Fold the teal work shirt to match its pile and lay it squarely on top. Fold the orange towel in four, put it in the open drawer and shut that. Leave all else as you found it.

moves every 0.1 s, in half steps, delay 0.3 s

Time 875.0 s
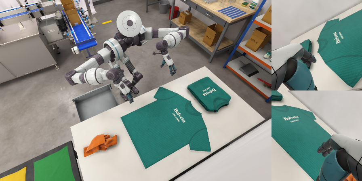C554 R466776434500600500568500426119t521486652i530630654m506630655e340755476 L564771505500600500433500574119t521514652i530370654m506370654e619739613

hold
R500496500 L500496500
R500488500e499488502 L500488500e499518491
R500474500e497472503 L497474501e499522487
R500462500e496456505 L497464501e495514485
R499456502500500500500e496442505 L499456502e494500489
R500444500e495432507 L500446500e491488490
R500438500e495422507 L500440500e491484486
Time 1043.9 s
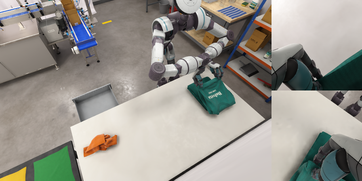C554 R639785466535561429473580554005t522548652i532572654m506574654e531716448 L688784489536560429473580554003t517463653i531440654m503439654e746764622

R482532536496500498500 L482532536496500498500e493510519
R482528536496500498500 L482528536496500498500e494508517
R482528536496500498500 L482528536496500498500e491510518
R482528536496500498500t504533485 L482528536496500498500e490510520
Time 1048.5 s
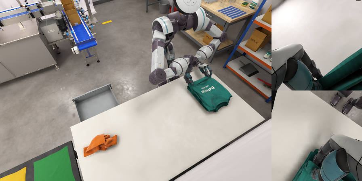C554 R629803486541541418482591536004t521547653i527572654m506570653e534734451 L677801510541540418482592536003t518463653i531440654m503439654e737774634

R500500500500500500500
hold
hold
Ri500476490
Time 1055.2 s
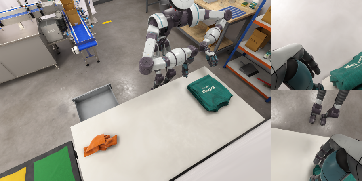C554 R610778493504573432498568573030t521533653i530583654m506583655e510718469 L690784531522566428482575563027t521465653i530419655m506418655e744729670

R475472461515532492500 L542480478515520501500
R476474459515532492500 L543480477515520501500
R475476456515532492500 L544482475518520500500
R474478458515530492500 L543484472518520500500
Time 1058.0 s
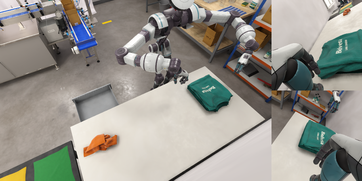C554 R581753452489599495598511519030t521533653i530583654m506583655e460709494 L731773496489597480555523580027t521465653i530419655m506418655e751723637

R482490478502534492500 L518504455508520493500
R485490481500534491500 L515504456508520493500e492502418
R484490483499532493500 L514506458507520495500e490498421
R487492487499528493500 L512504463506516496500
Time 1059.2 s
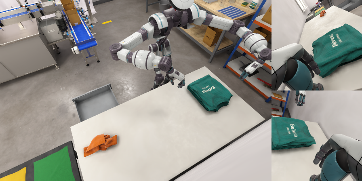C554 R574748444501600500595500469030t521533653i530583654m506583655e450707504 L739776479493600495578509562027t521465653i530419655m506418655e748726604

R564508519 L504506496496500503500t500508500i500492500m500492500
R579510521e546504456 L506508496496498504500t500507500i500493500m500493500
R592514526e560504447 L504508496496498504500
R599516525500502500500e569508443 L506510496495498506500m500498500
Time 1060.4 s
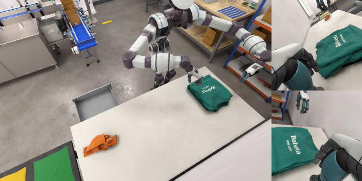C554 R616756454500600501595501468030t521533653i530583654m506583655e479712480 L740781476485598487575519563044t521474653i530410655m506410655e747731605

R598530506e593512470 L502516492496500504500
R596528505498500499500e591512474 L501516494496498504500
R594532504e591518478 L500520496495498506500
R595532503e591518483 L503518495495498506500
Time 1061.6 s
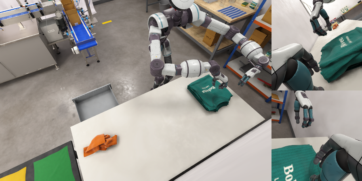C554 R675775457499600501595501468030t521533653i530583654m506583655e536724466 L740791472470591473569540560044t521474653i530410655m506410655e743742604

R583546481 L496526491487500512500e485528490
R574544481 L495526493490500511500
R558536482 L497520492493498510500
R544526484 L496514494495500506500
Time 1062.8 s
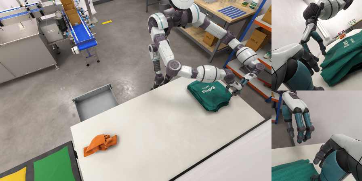C554 R708793450500600500595500468030t521533653i530583654m506583655e570732472 L738800468456581461561559553044t521474653i530410655m506410655e738753600

R489524513
R490524511
R490524511500498500500
R495516506e494502499
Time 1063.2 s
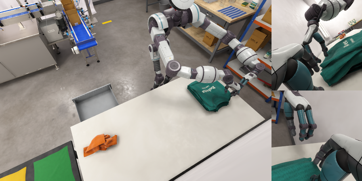C554 R707796452500600500595500468030t521533653i530583654m506583655e568734472 L738800468456581461561559553044t521474653i530410655m506410655e738753600

R498506504
hold
hold
R500500500
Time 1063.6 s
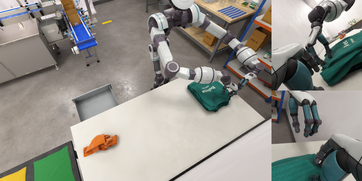C554 R705800453500600500595500469030t521533653i530583654m506583655e566736472 L738800468456581461561559553044t521474653i530410655m506410655e738753600

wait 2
R500502500
R500504500
R500506500
R500506500
R500508500
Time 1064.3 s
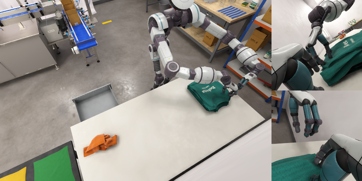C554 R705800453500600500595500469030t521533653i530583654m506583655e566736472 L738800468456581461561559553044t521474653i530410655m506410655e738753600

R500506500
R500506500
R500504500
R500506500
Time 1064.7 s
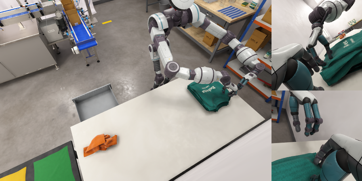C554 R705802453500600500595500469030t521533653i530583654m506583655e566736472 L738800468456581461561559553044t521474653i530410655m506410655e738753600

R500506500
R500508500
hold
hold
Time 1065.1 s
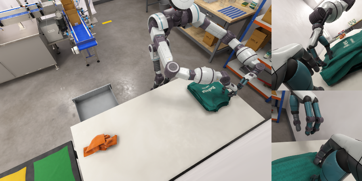C554 R705803453500600500595500469030t521533653i530583654m506583655e566737473 L738800468456581461561559553044t521474653i530410655m506410655e738753600

hold
R500506500
hold
hold
Ri501500501
hold
Rt501499501
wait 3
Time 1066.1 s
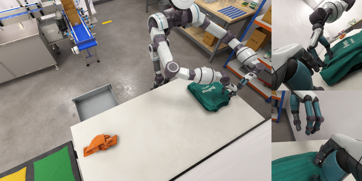C554 R705803453500600500595500469030t521533653i530583655m506583654e566737473 L738800468456581461561559553044t521474653i530410655m506410655e738753600

Rt500504500i500495500m500497500
Rt500506499i499493499m500495500
Rt500507499i499492499
Rt500507499i500493499m500495500
Rt500505500i500494500m500495500
Rt500505500i500495500m500495500
R501506498t500505500i500495500m500495500
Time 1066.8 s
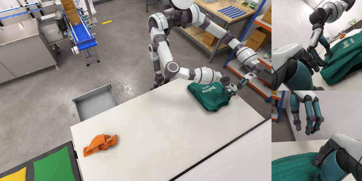C554 R705803454500600500595500469021t521537653i530576655m506579654e566737473 L738800468456581461561559553044t521474653i530410655m506410655e738753600

Rt500507500i500494500m500495500
Rt500504500i500494500m500495500
Rt500502499i500493499m500495500
Ri500492499m500495500
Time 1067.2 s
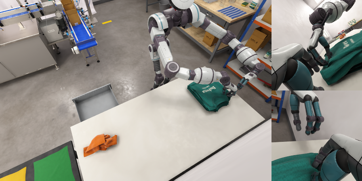C554 R705803453500600500595500469013t521539654i530572655m506573655e567737473 L738800468456581461561559553044t521474653i530410655m506410655e738753600

Ri500493499m500495500
Rm500495500
Rm500494500
Rt501509498i500494498m500498499
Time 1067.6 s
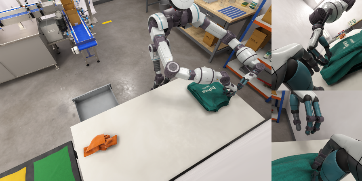C554 R705803453500600500595500469006t521539654i530564655m506566655e567737473 L738800468456581461561559553044t521474653i530410655m506410655e738753600

Rt502523493i499486494m500494496
Rt504535487i498478490m501491494
Rt505539484i498476488m501489493
Ri498476488m501489494
R500506500m501488494
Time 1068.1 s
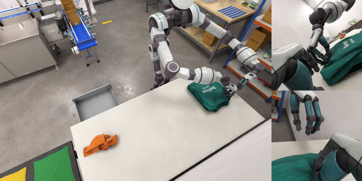C554 R705803453500600500595500469001t521541653i530560654m506563654e567737473 L738800468456581461561559553044t521474653i530410655m506410655e738753600

hold
Rt505538484
Rm501487493
hold
R500508500
hold
R500506500
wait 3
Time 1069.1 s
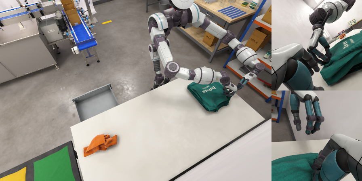C554 R705803454500600500595500469000t521542653i530561654m507564655e567738473 L738800468456581461561559553044t521474653i530410655m506410655e738753600

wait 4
R500500500
R500496500
R498492499499500497500
R494482499498502495500
R490472502499502493500
R486464502497500492500
R484462501497500492500
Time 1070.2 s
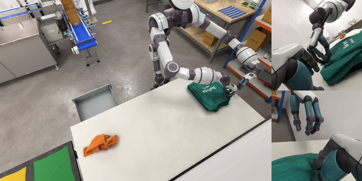C554 R705803454500600500595500469000t521542653i530561654m507564655e566737473 L738800468456581461561559553044t521474653i530410655m506410655e738753601

R481462502496500489500
R479462501496500489500
R477466502496500489500e455492491
R475464501496500489500
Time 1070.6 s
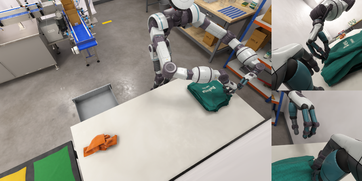C554 R703796454506600498595494468000t521542653i530561654m507564655e560736471 L738800468456581461561559553044t521474653i530410655m506410655e738753600

R474468503496500489500
R476474504498500490500
R481480502499500493500
R486484502498498495500
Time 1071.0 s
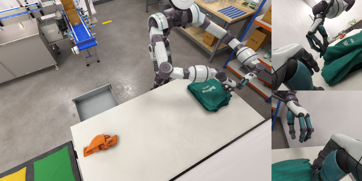C554 R699788454514599495594486468000t521542653i530561654m507564655e551735469 L738800468456581461561559553044t521474653i530410655m506410655e738753600

R491492500
R496498500501500498500
R500500500
hold
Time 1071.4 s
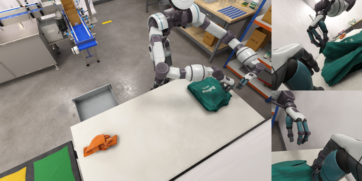C554 R695783454519598493593480469000t521542653i530561654m507564655e544735469 L738800468456581461561559553044t521474653i530410655m506410655e738753600

hold
hold
R502502501
hold
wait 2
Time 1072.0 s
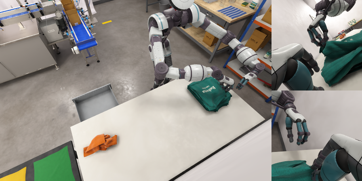C554 R694783454520598494593479469000t521542653i530561654m507564655e544736469 L738800468456581461561559553044t521474653i530410655m506410655e738753601

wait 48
R488492501496500494500 L488514496490500511500t500503500i500498500m500498500
R477484502494500486500 L476526495482500522500i500497500m500497500
R470480503494500481500 L469540496478500527500e452578485
R470478501494498481500 L470534492476500526500e445582480
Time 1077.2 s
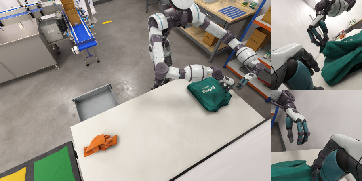C554 R694783454520598493593479469000t521542653i530561654m507564655e543736469 L738800468456580460560559553044t521474653i530410655m506410655e737755600

R470478501494498481500 L470538494475500528500e438580471
R474486503494500481500 L472536493478498527500e440568468
R484486501 L480522495485498517500
L490510497
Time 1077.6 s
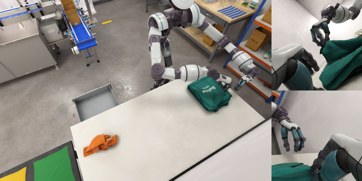C554 R690779455531595489590468470000t521542653i530561654m507564655e534739470 L732805466444566450550575544049t521476653i530407655m506407655e730766598

hold
hold
hold
hold
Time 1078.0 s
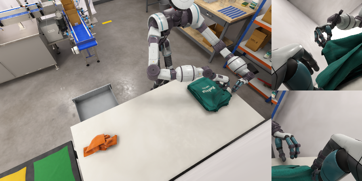C554 R686776455539591487587459471000t521542653i530561654m507564655e527742471 L728809465437553443539585535050t521477653i530407655m506407655e722775594

L500498500
L500498500
hold
hold
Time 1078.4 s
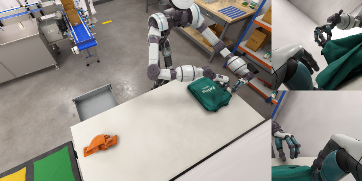C554 R687777455538591487587460471000t521542653i530561654m507564655e527742471 L728809465437553443539585535050t521477653i530407655m506407655e722775594

L498500499
L495500497
L494502495499502502500e489508490
L492502494e487512487
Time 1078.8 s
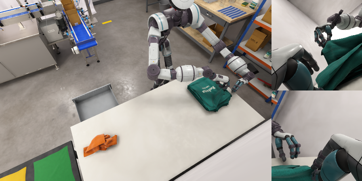C554 R687777455538591487587460471000t521542653i530561654m507564655e527742471 L728809465437553443540585536050t521477653i530407655m506407655e722775594

L491502491499500502500e486510488
R500498500 L491500491e488508492
L491502491497500501500e489506490
L490504493e491508491
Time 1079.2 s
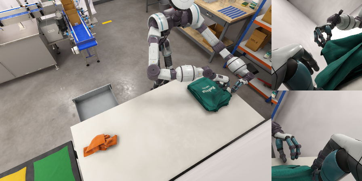C554 R686777455538591487587460471000t521542653i530561654m507564655e527742471 L727809464436552444539585535050t521477653i530407655m506407655e720777592

L491502491499500502500e491508491
L491500491499500502500
L490504493499500502500
L490502493
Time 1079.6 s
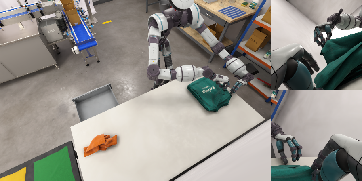C554 R686777455538591487587460471000t521542653i530561654m507564655e527742471 L725810462436551443538586534050t521477653i530407655m506407655e718778591

L491502491499500502500
L493502492e486508488
L493502492499500502500e487508489
L490504493499500502500
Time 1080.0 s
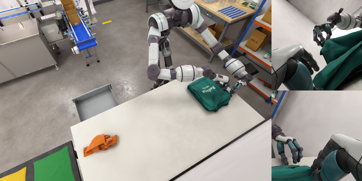C554 R686777455538591487587460471000t521542653i530561654m507564655e527742471 L723810461435550443538586533050t521477653i530407655m506407655e716779589

L490502493497500501500
L490502493497500501500
L490502493
L491502491499500502500
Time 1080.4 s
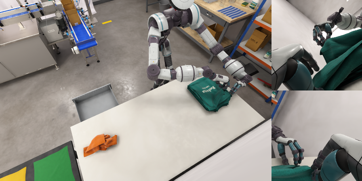C554 R686777455538591487587460471000t521542653i530561654m507564655e527742471 L721810459434549442536587533050t521477653i530407655m506407655e714780587

L491502491
L491502491499500502500
L492502494
hold
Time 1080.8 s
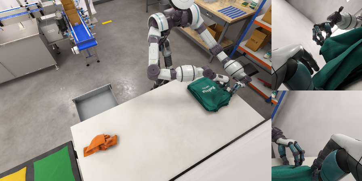C554 R686777455538591487587460471000t521542653i530561654m507564655e527742471 L719811457434548442536588532050t521477653i530407655m506407655e713781586

L498500499
L500500500
hold
hold
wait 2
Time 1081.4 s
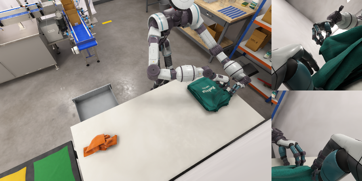C554 R686777455538591487587460471000t521542653i530561654m507564655e527742471 L718811456434547442535588531050t521477653i530407655m506407655e712781585

L498500499t500498500i500502500m500502500
L497502496t500495500i500505500m500505500
L496502496i500505500m500505500
L496500496t500496500i500506500m500505500
L498498499t500497500i500506500m500505500
L502496501t500497500i500506500m500505500
L504496502t500497500i500506500m500505500
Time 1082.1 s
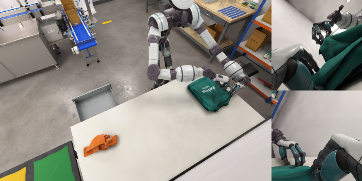C554 R686777455538591487587460471000t522542653i530561654m507564655e527742471 L717811456434547442535588531041t521472653i530412655m506411655e712781584

L504494502t500497500i500506500m500506500
L503494504t500497501i500506500m500506500
L503494504t500496501i500507500m500506500
L503496504t500496500i500507500m500506500
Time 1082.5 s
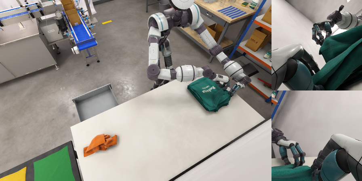C554 R686777455538591487587459471000t522542653i530561654m507564655e527742471 L718810456434547442535588531032t521469653i530418655m506417655e712781584

L504496502t500494500i500507500m500506500
L504496502t500493499i500507499m500506499
L504494502i500508499m500506499
L503494504t500494500i500507500m500505500
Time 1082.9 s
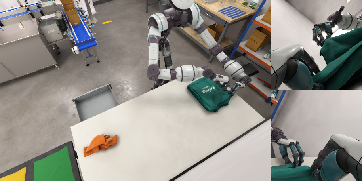C554 R686777455538591487587459471000t522542653i530561654m507564655e527742471 L718809456434547442535588531020t522465654i530425655m506424655e712781585

Li500506500m500505500
L501496503t500496500i500507499m500505500
L504494502t500494500m500505500
L504494502t500493500i500505499m500505500
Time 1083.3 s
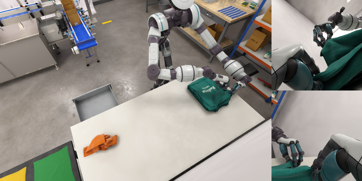C554 R686777455538591487587460471000t522542653i530561654m507564655e527742471 L719808457434547442535588531006t522458653i530433656m506431654e713781586

L504494502m500505500
Lt500490497i499508497m500503499
Lt502475491i499518493m501508496
Lt504462484i498526488m501513493
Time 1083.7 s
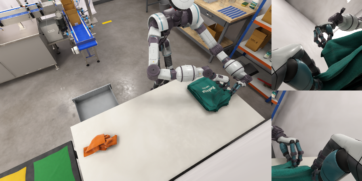C554 R686777455538591487587459471000t522542653i530561654m507564655e527742471 L719807457434547442535588531000t522456655i530435656m506436655e713781587

Lt505460482i498528487m501513493
hold
hold
Lt505461482
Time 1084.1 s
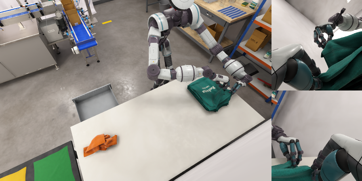C554 R686777455538591487587460471000t522542653i530561654m507564655e527742471 L720807457434547442535588531000t522454654i531436655m505440654e713781587

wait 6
L500492500
L498484499
L498476499502500496500
L495474497503500495500e515492514
L492470494503500495500e516490512
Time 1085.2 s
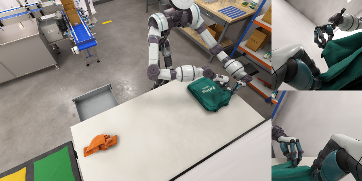C554 R686777455538591487587460471000t522542653i530561654m507564655e527742471 L719806457434547442535588531000t521454654i530436655m505440654e713781587

L485472490504500496500
L482478487504500496500
L480482486504500496500
L479486488
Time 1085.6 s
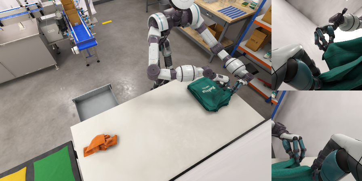C554 R687776455538591487587459471000t522542653i530561654m507564655e527742471 L718801456435550443538586533000t521454654i530436655m505440654e716780590

L480490490501500498500
hold
hold
L500500500
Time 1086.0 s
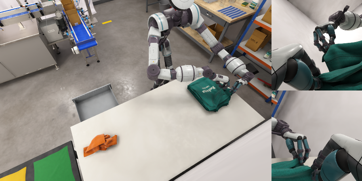C554 R686777455538591487587460471000t522542653i530561654m507564655e527742471 L714797454437554444540584535000t521454654i530436655m505440654e717779591

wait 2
L498500499
L496498496501500498500
L492496494
L490496493504500497500
L488498492
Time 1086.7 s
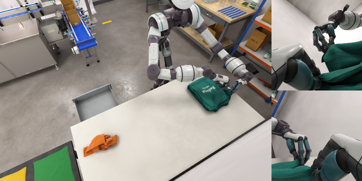C554 R686777455538591487587460471000t522542653i530561654m507564655e527742471 L713797453437554444540584535000t521454654i530436655m505440654e717780590

L490496493
L489498495501500498500
L489498495
L490498493502500496500
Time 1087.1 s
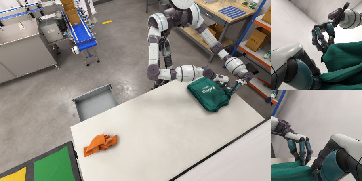C554 R686777455538591487587460471000t522542653i530561654m507564655e527742471 L711796452438556445542583537000t521454654i530436655m505440654e716779590

L490500493
L490498493503500499500
L487500494503500499500
L490498493e504494500
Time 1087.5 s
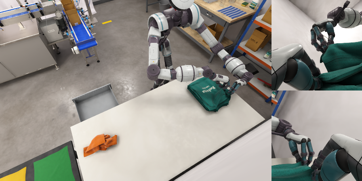C554 R686777455538591487587460471000t522542653i530561654m507564655e527742471 L709796451439557445543582537000t521454654i530436655m505440654e716780590

L489500495501500498500
L490500493501500498500
L490502493501500498500
L490502493501500498500
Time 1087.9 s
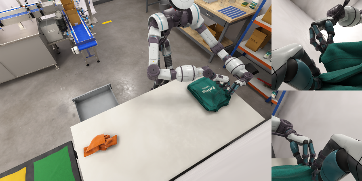C554 R686777455538591487587460471000t522542653i530561654m507564655e527742471 L707796449439559446544581539000t521454654i530436655m505441654e717779589

L489504495
L489504495501500498500
L489504495
L492504494503500499500
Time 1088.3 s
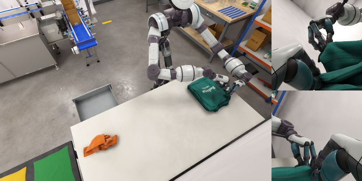C554 R686777455538591487587460471000t522542653i530561654m507564655e527742471 L705796448440560447545580539000t521454654i530436655m505441654e717779589

L492506494503500499500
L492506494
L489506495501500498500
L489506495
